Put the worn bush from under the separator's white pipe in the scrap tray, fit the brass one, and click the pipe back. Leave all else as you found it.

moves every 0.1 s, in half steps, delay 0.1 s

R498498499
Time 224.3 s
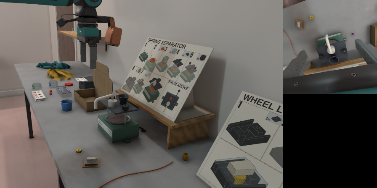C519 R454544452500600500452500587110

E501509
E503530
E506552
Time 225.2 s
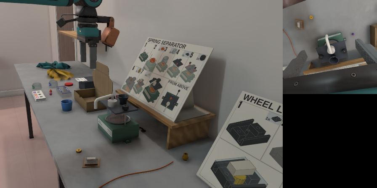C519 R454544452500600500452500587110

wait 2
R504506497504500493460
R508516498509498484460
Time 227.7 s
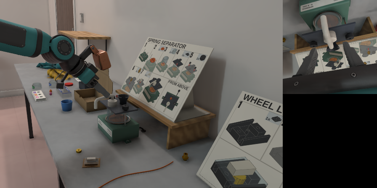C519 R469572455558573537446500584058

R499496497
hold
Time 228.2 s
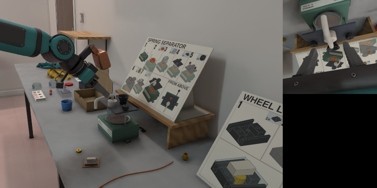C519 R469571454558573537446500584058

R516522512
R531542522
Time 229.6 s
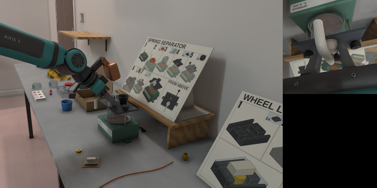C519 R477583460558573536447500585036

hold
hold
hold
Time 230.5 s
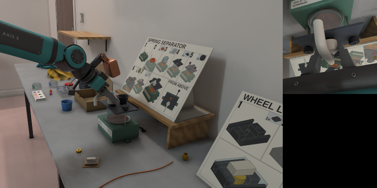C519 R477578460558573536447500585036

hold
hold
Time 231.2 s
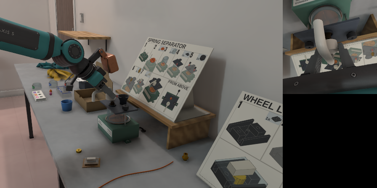C519 R474575459558573536447500585036

R433576456
R451604469
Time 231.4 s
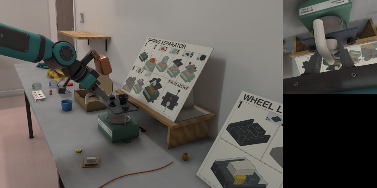C519 R468578454559572537447500585036

R471624482499500502500
R480628487
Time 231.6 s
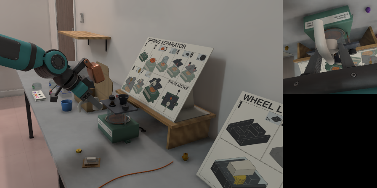C519 R463586451559572537447500585036

R485618490
R488604493
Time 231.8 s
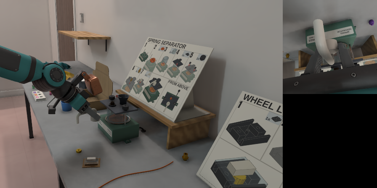C519 R461597450558573536447500585036

R493578496
R495552497
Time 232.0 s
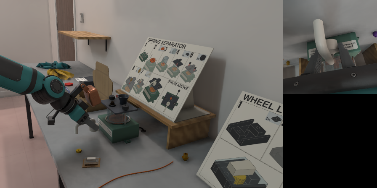C519 R460607450558573536447500585036

R497526498
R498508499500500500514
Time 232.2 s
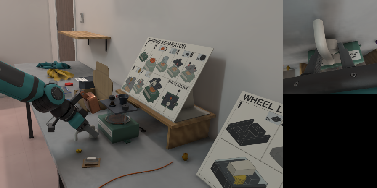C519 R460613449558573536447500585036

hold
R500500500
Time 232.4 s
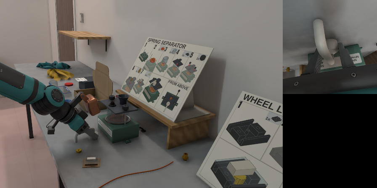C519 R460614449558573536447500585050

hold
hold
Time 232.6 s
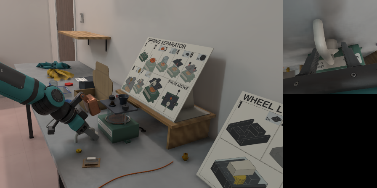C519 R460614449558573536447500585050

hold
R498478499
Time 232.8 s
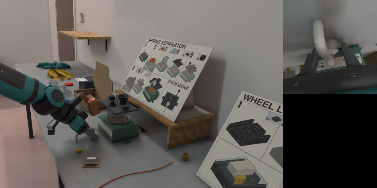C519 R460614450558573536447500585050

R498454499
R502418501
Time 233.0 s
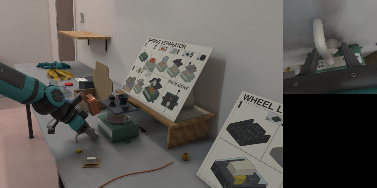C519 R460613450558573536447500585050

R505398503499500502482
R513394506496500507500
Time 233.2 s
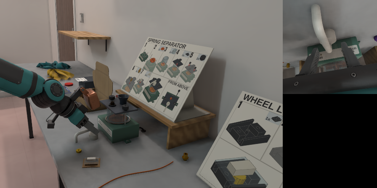C519 R460606450558573536447500585050

R517404511492500514500
R523422512486500522500
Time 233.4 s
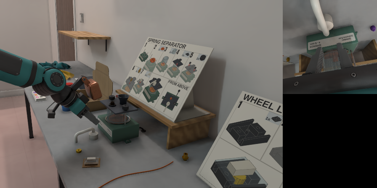C519 R462595450556576534447500585032

R524436515481500531500
R527444517478500536500
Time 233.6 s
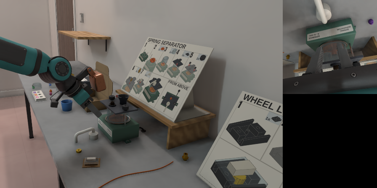C519 R463590451551580532447500585032

R529446521477500537500
R533444523477500537500
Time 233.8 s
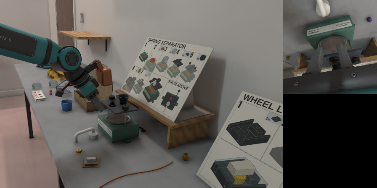C519 R466586453542587526447500585032

R534444521477500537500
R532446520477498537500
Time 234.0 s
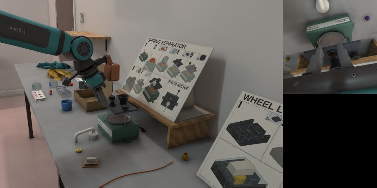C519 R469581455532593520447500585032

R529452518479498534500
R524474515484500525500
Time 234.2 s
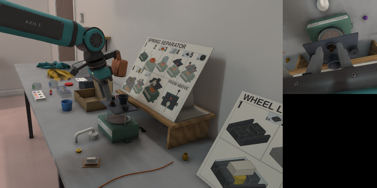C519 R472577457521597513447500585032

R518496509490500515500
R510508504
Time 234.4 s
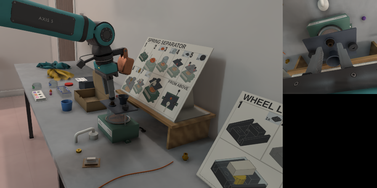C519 R474574458514599509446500584032

hold
hold
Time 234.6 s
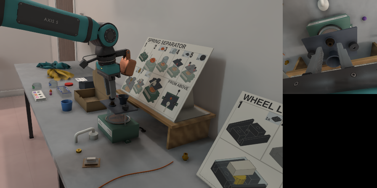C519 R475575459512599508446500584032

hold
R500512500
R503526502
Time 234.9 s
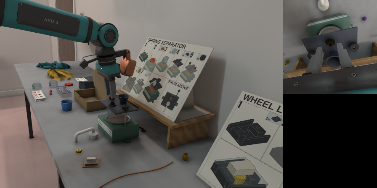C519 R475576459512599508446500584032

R503536502
R503534502
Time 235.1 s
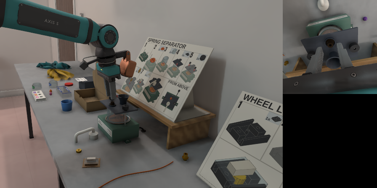C519 R475577459512599508446500584032

R502524501
R500514500
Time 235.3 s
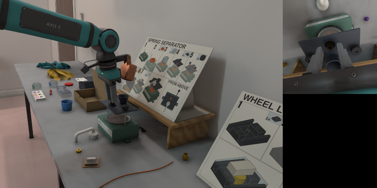C519 R475581459512599508446500584032

hold
hold
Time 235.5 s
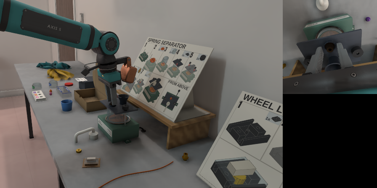C519 R476583460512599508446500584032

hold
R498498499500500500468
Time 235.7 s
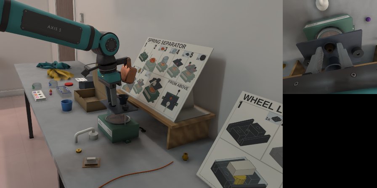C519 R476583460512599508446500584032

hold
hold
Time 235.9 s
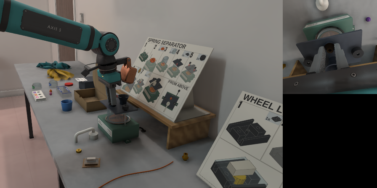C519 R476583460512599508446500584014

hold
R499490497
R499480497
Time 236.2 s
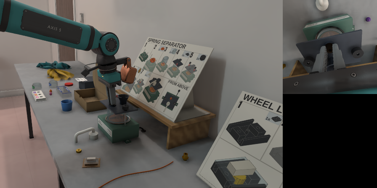C519 R476583460512599508446500584014

R499468497
R498462499
